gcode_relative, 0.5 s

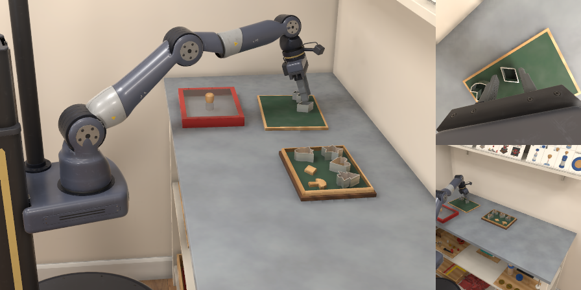R 760 3 63, 26 -18 -95, -55 -83 0, 46. Base. Camera -252 -1839 856, 33 84 -42, 93 -36 1

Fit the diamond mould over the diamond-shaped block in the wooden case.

G91 G1 X-1.1 Y0.3 Z-22.8
